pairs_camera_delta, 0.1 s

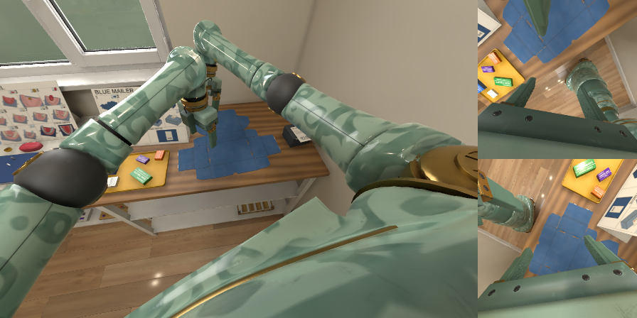R -132 -183 590, -20 75 63, -74 -54 40, 101. L -116 -72 515, -3 58 81, 77 53 -35, 82. Base. Camera 1480, 0 -60 -80

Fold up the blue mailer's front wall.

R: position x=+0 y=+0 z=+0 | L: position x=+0 y=+0 z=+0 | base forward=+2 left=+2 turn_left=-0.4
